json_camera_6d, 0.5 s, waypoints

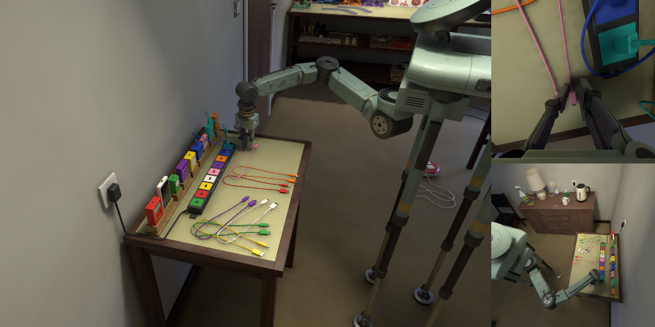R 8 -85 1569, 2 79 61, -85 -31 42, 21. Base. Camera 872, 0 -81 -58
{"arm": {"position": [0.008, -0.085, 1.569], "rotation": [-0.521, 0.529, -0.670, -0.853, -0.306, 0.422], "gripper": 0.021}, "base": [0.000, 0.000, 0.000]}

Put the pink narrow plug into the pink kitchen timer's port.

{"arm": {"position": [0.008, -0.079, 1.573], "rotation": [-0.521, 0.529, -0.670, -0.853, -0.306, 0.422], "gripper": 0.000}, "base": [0.000, 0.000, 0.000]}
